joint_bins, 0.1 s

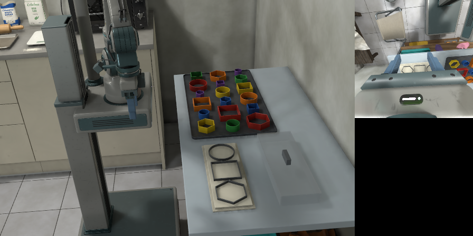R joints 71 8 -9 111 2 61 -81, 137 -410 310, 0 0 -100, 1 100 0, 70. Torso joints 551. Base. Camera 255 -1524 949, 1 85 -52, 100 -5 -6

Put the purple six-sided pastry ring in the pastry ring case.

123 122 130 139 127 123 139 116 128 128 128 128
